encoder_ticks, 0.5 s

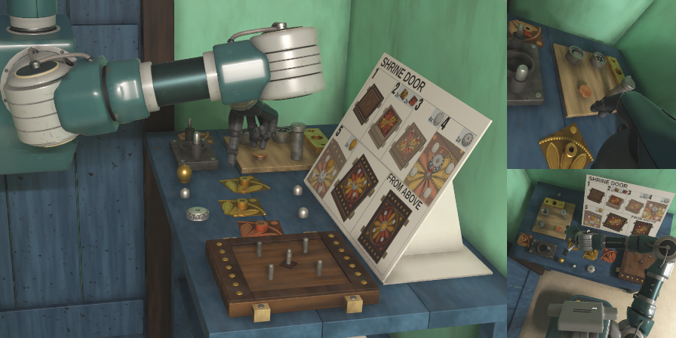R joints 102 15 -107 111 63 -49 63, 442 167 72, -2 3 -100, 66 75 1, 96, tips 15 -12 123, 24 105 124, 6 106 125, -10 40 66, -21 39 60. Torso joints 592. Base. Camera 37 -1331 653, 25 89 -37, 97 -26 3
3210,2216,835,3316,2766,1487,2761,96,15,-12,123,24,105,124,6,106,125,-10,40,66,-21,39,60,592,0,0,2048

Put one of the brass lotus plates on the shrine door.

3223,2202,818,3315,2762,1491,2766,96,15,-12,123,24,105,124,5,106,125,-10,40,67,-21,39,60,592,0,0,2048
